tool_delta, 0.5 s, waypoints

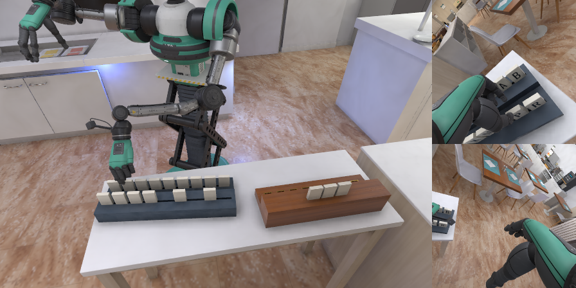R -551 264 810, 0 100 0, -40 0 -92, 96, tips 15 -12 123, 21 106 124, 4 106 125, -13 107 122, -28 104 102. L -348 632 589, 1 100 0, -2 0 100, 14, tips 15 -27 124, 15 -67 126, 6 -44 74, -10 -40 66, -22 -39 59. Base. Camera 731, -3 64 77, 100 4 0

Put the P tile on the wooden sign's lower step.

R500500500 L500500515500501500496t500496500i500505500m500501500r500500500l500500500 B500500500
